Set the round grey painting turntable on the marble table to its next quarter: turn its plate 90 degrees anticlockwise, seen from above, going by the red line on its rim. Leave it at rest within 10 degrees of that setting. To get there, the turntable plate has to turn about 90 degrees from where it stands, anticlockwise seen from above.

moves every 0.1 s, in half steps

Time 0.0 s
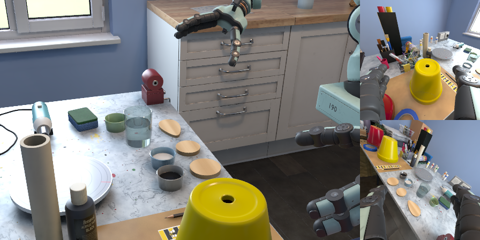C527 R514591553447537424416464541152t500408677i515590678m485590678e592488591 L545582375409541512511495599152t500592677i515409678m485409678e656483390

hold
R496500488500502498500t500504500i500497500m500497500
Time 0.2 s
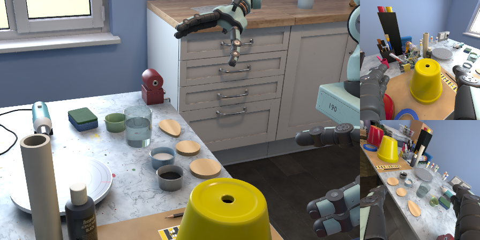C527 R514591553447537424416464541152t500408677i515590678m485590678e592488590 L545582375409541512511495599152t500592677i515409678m485409678e656483390

R487502469498506492500t500507500i500493500m500493500
R476504445496510488500t500510500i500490500m500490500
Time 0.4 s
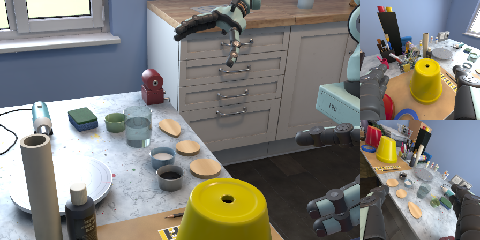C527 R512591549446538425416468544148t500414677i515585679m485585679e592487590 L545582375409541512511495599152t500592677i515409678m485409678e656483390

R467506427495514484500t500510500i500489500m500489500
R458508414497516480500t500509500i500490500m500490500
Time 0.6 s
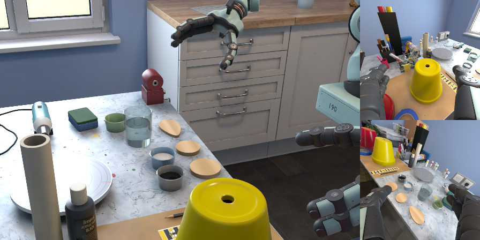C527 R508592541445540427417474548135t500420677i515578679m485578679e591487588 L545582375409541512511495599152t500592677i515409678m485409678e656483390

R454510402497518478500t500507500i500490500m500490500
R450512396499518478500t500506499i500490499m500490499
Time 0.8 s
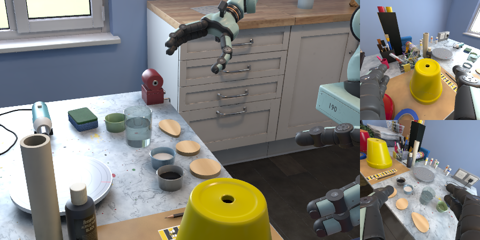C527 R503593530444543429418481554125t500425677i515572679m485572679e588487585 L545582375409541512511495599152t500592677i515409678m485409678e656483390

R450514394501520476500t500506499i500490499m500490499
R450514396501520476500t500506500i500489500m500489500
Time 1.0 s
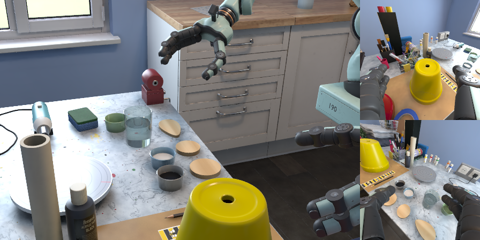C527 R498595519443548433420488559114t500428676i515565678m485565678e585487582 L545582375409541512511495599152t500592677i515409678m485409678e656483390

R450516396501518478500t500507500i500489500m500489500
R448518396503518478500t500508500i500489500m500489500
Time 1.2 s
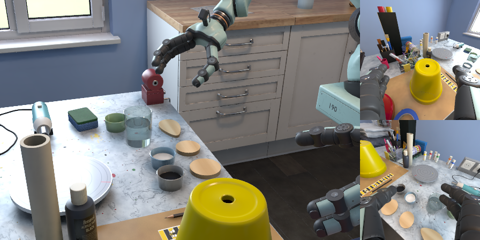C527 R492597509444553437423494564104t500432677i515559678m485559678e580488578 L545582375409541512511495599152t500592677i515409678m485409678e656483390

R448520396505518478500t500509500i500488500m500488500
R450522400507518480500t500509500i500488500m500488500
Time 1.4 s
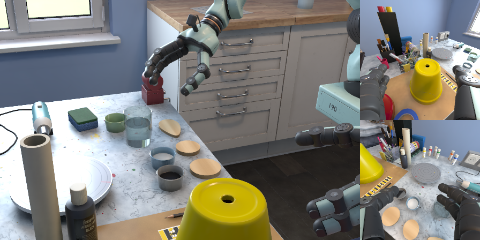C527 R487599498444559441427499568092t500438677i515552678m485552678e574490573 L545582375409541512511495599152t500592677i515409678m485409678e656483390

R452522408507518482500t500509500i500488500m500488500
R452524416507516484500t500509500i500488500m500488500
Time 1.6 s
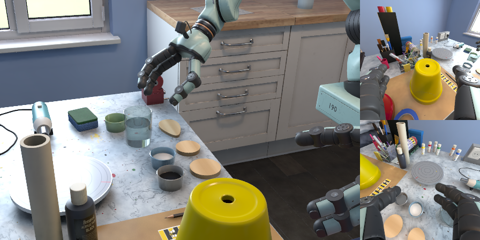C527 R482602489445564446431502573079t500443677i515545678m485545678e569491565 L545582375409541512511495599152t500592677i515409678m485409678e656483390

R453524420507514484500t500509500i500488500m500488500
R453526422507514484500t500509500i500488500m500488500
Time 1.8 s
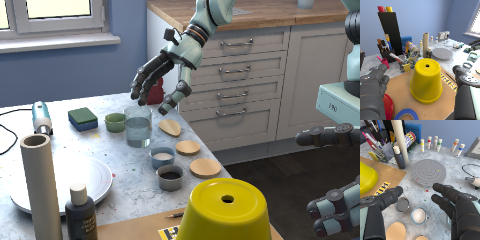C527 R478605481447568450435505576067t500448677i515538678m485538678e564493556 L545582375409541512511495599152t500592677i515409678m485409678e656483390

R449530418509516484500t500510500i500488500m500488500
R444538410511518484500t500511500i500495500m500495500
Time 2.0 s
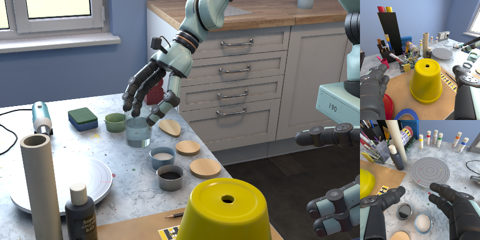C527 R472608472449573455439506579054t500454677i515531678m485531678e560495546 L545582375409541512511495599152t500592677i515409678m485409678e656483390

R442544408513520483500t500511500i500495500m500495500
R440550410515520485500t500511500i500496500m500496500e463560379
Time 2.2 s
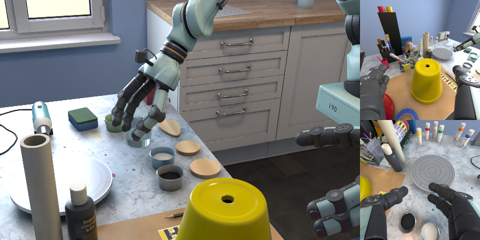C527 R467614463451578462445507583046t500461677i515530678m485530678e556500533 L545582375409541512511495599152t500592677i515409678m485409678e656483390

R441550420515518487500t500512500
R441552432513518487500t500503499e453584426
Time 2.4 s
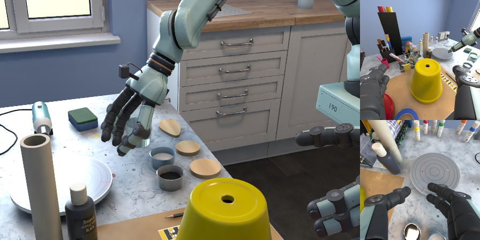C527 R461619455453583469451505587036t500468677i515527678m485527678e552507523 L545582375409541512511495599152t500592677i515409678m485409678e656483390

R450550444512516490500t500501500i500499500m500499500e456586446
R458546458512514494500t500502500e460582462
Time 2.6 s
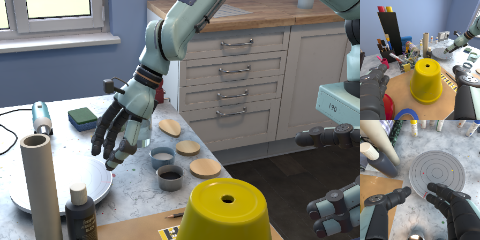C527 R456624450455586475456503590037t500467676i515527678m485526678e547516517 L545582375409541512511495599152t500592677i515409678m485409678e656483390

R469536469510510496500t500504499i500497499m500497499e469568473
R475526479506508498500t500512496i500491497m500491497e475554481
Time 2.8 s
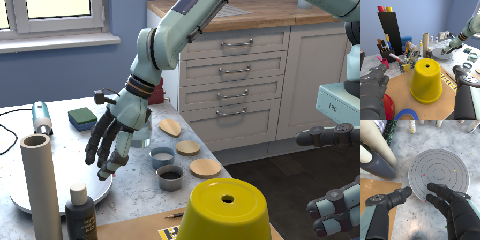C527 R453628447456587480459501591032t500470676i515525678m485525678e543524514 L545582375409541512511495599152t500592677i515409678m485409678e657483390

R486516489504504498500t500501500i500501500m500501500
Rt500501500i500500501m500500501
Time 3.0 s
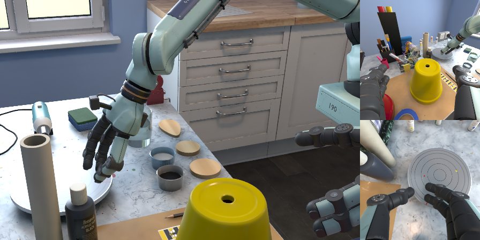C527 R452629446457588481460500592026t500474675i515523677m485523677e541528513 L545582375409541512511495599152t500592677i515409678m485409678e656483390

R498500500t500497503i500505502m500505502
Rt500499501
hold
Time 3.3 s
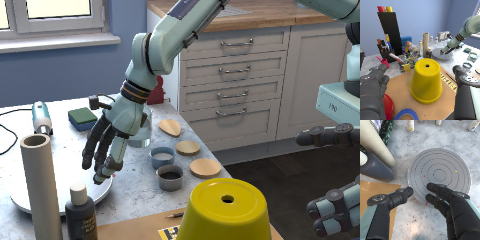C527 R452629446456588481460500592031t500472677i515526678m485526678e541529513 L545582375409541513511495599152t500592677i515409678m485409678e656483390

R500502498
R496508490e492516500
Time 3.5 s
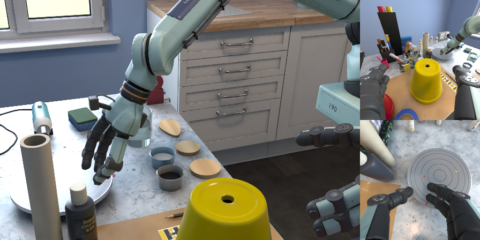C527 R452630446456588481460500592031t500472676i515526678m485526678e541529513 L545582375409541513511495599152t500592677i515409678m485409678e656483390

R491518484e488530499
R489528486e488534495
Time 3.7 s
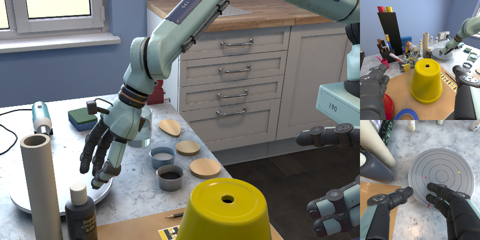C527 R451632444457588481460500592031t500472676i515526678m485526678e540532512 L545582375409541512511495599152t500592677i515409678m485409678e656483390

R494530490
R498524496
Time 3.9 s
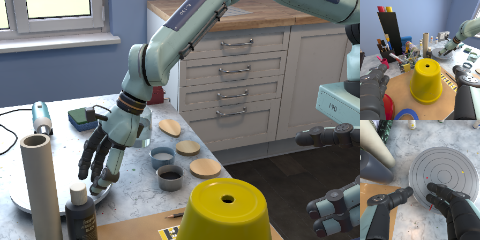C527 R450635443457588481460500591031t500472676i515526678m485526678e539535511 L545582375409541512511495599152t500592677i515409678m485409678e656483390

R500520500
R500514500
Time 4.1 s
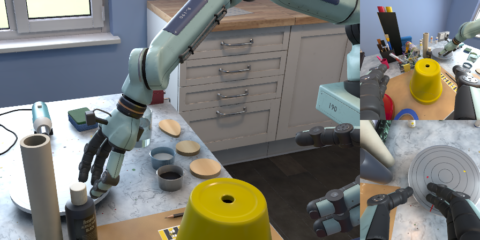C527 R450637443456588481460500592031t500472676i515526678m485526678e539536511 L545582375409541512511495599152t500592677i515409678m485409678e656483390

R500510500
hold
hold
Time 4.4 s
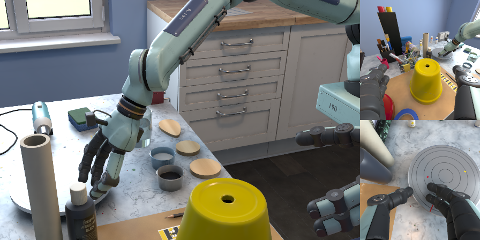C527 R450637443456588481460500592031t500472676i515526678m485525678e538537511 L545582375409541512511495599152t500592677i515409678m485409678e656483390

R502506510
R505504520m500502501
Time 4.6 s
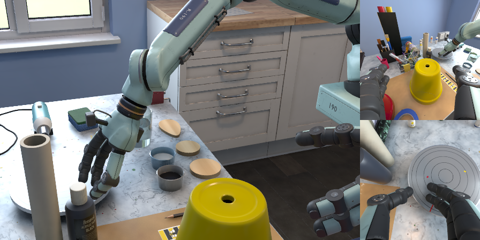C527 R450637443456588481460499591031t500472676i515526678m485525678e538536511 L545582375409541513511495599152t500592677i515409678m485409678e656483390

R503504534
R502504542m500503501
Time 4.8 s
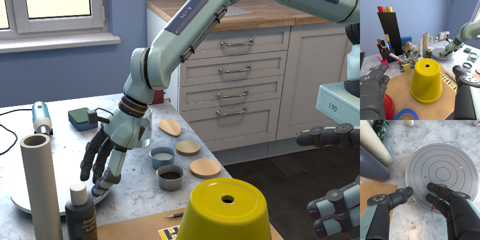C527 R451637446456588481460499591031t500472676i515526678m485525678e538534513 L545582375409541513511495599152t500592677i515409678m485409678e656483390

R496504548
R490504548
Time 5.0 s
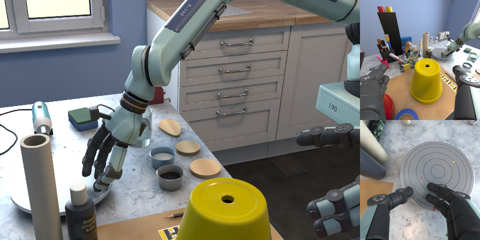C527 R450637451456588481460499591031t500472676i515526678m485525678e538533517 L545582375409541513511495599152t500592677i515409678m485409678e656483390

R484504549m500504501
R480504545
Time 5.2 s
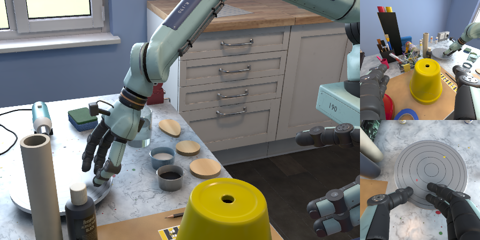C527 R449637456456588481460499592031t500472676i515526678m485525678e537532520 L545582375409541513511495599152t500592677i515409678m485409678e656483390

R474504541
R470504537
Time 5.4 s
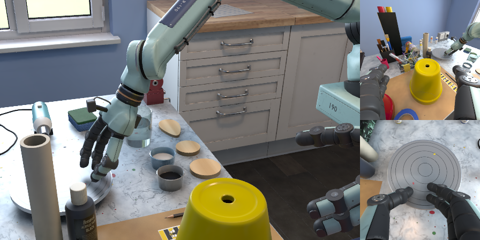C527 R447637460456588481460499592032t500472676i515526678m485527678e536533523 L545582375409541513511495599152t500592677i515409678m485409678e656483390

R463504534
R463504530498500500500m500502501
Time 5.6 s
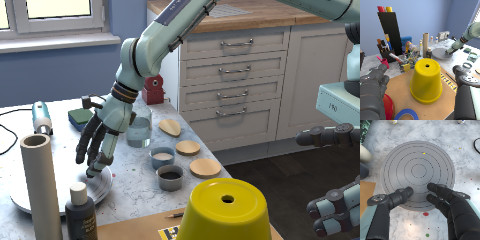C527 R443637464456588481460499592032t500472676i515526678m485528678e535535526 L545582375409541513511495599152t500592677i515409678m485409678e656483390

R463504524
R465504517
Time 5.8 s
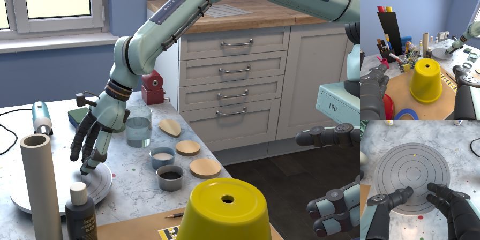C527 R439637466456588481460500592032t500472676i515526678m485528678e534537528 L545582375409541512511495599152t500592677i515409678m485409678e656483390

R471504513
R478504507m500500501
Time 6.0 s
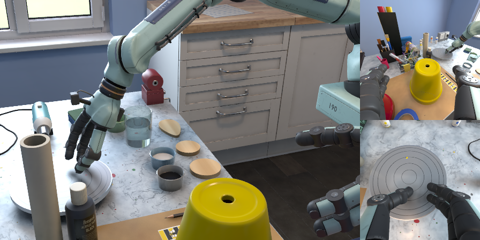C527 R436637468456588481460500592032t500472676i515526678m485528678e532540529 L545582375409541512511495599152t500592677i515409678m485409678e656483390

R488504504
R494502502
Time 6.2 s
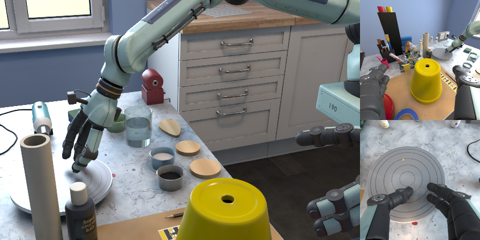C527 R434637468456588481460500592032t500472676i515526678m485528678e532542529 L545582375409541512511495599152t500592677i515409678m485409678e656483390

R498496500m500500501
R500492500m500500501
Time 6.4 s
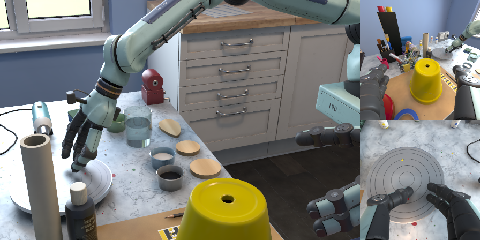C527 R434637468456588481460500592032t500472676i515526678m485528679e532542529 L545582375409541512511495599152t500592677i515409678m485409678e656483390

R500492500
Rm500499499
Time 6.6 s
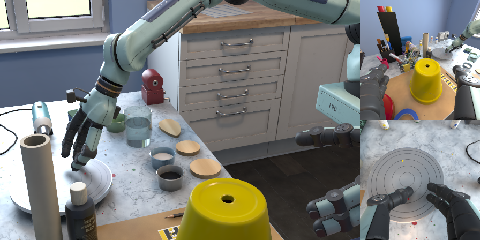C527 R434636468456588481460500592032t500472676i515526678m485528679e532541529 L545582375409541513511495599152t500592677i515409678m485409678e656483390

Rm500499499
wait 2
R504482502t500496500i500504500m500503500e506482496
